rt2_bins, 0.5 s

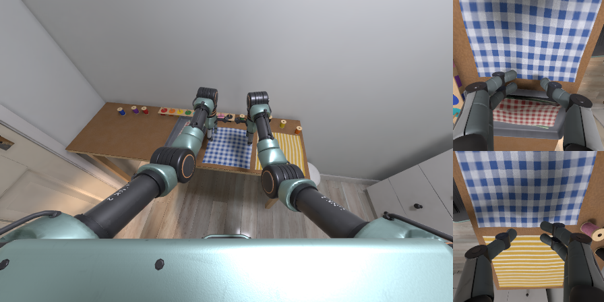R 613 -121 81, 0 0 -100, 99 -13 0, 38, tips 0 -28 145, 12 27 147, -12 27 147. L 639 73 81, 0 0 -100, -99 14 0, 38, tips 0 28 145, 12 -27 147, -12 -27 147. Base. Head 0 56. Camera 127 -2 695, 55 0 -83, 0 -100 0

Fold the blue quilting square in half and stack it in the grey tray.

0 128 128 111 128 128 128 178 128 128 128 128 128 128 128 128 128 128 128 111 128 128 128 178 128 128 128 128 128 128 128 128 128 128 128 128 128 128
